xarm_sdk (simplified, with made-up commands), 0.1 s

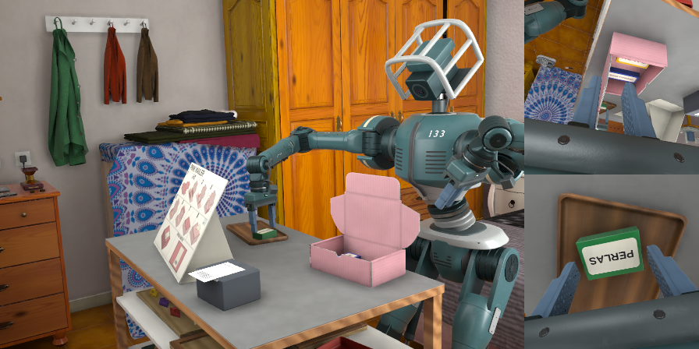R 393 -423 43, -1 7 -100, 99 15 0, 76. L 322 228 211, 3 -58 -82, 100 6 0, 24. Base. Camera 1399 977 503, -58 -80 -16, -81 59 -5
right.set_servo_cartesian([392.5, -422.7, 43.1, 180.0, -3.9, 98.8])
right.set_gripper_position(589)
left.set_servo_cartesian([321.7, 228.1, 211.2, 179.8, 35.2, 93.1])
left.set_gripper_position(188)
base.move(0.0, 0.0, 0.0)

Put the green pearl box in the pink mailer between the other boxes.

right.set_servo_cartesian([393.0, -420.5, 28.1, 179.9, -3.9, 98.3])
left.set_servo_cartesian([321.5, 227.8, 211.1, 179.8, 35.2, 93.1])
base.move(0.0, 0.1, 0.0)
